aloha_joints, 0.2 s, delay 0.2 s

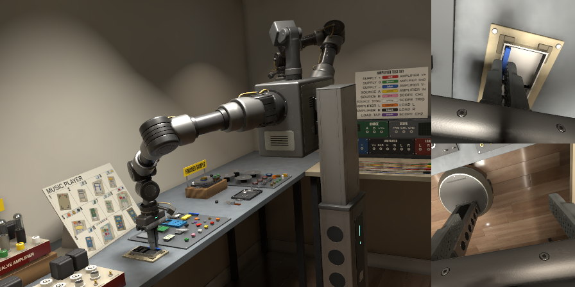R joints 9 135 5 129 -69 43 136, 305 -465 436, 0 0 -100, 0 -100 0, 110. L joints 84 67 -118 100 -57 -8 123, 409 501 26, 0 0 -100, -4 100 0, 5. Torso joints 793. Base. Camera -642 1603 623, 55 -82 -16, -83 -55 -9
[1.472, 1.171, -2.066, 1.744, -1.000, -0.135, 2.155, 0.05, 0.155, 2.352, 0.090, 2.246, -1.201, 0.746, 2.366, 1.00, 0.793, 0.000, 0.000, 0.000]

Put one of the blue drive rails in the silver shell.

[1.472, 1.171, -2.065, 1.744, -1.000, -0.135, 2.155, 0.09, 0.155, 2.352, 0.090, 2.246, -1.201, 0.747, 2.365, 1.00, 0.792, 0.000, 0.000, 0.000]
